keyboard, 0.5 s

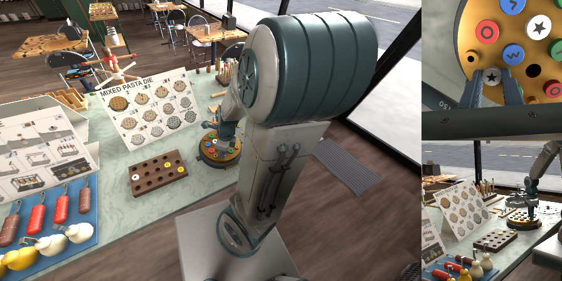R 57 561 388, 0 100 0, 33 0 94, 25. Camera 627, 0 77 64, 100 0 0

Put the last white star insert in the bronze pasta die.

> r10 z10
